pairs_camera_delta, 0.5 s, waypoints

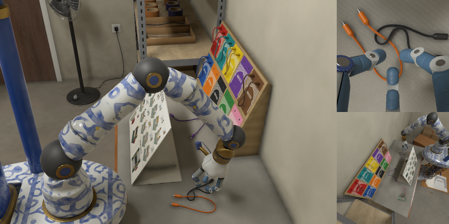R 126 252 1190, -29 70 65, 94 8 33, 22, tips 0 -19 146, 16 10 147, -16 9 146. Base. Camera 963, -1 -82 -57

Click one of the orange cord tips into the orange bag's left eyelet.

position x=-52 y=+38 z=-37 rotation rx=-10.6 ry=+7.7 rz=+28.8 grip=-1 thumb thumb_x=+0 thumb_y=+1 thumb_z=+0 index index_x=+0 index_y=+0 index_z=+0 middle middle_x=+0 middle_y=+0 middle_z=+0 | base forward=+0 left=+0 turn_left=+0.0
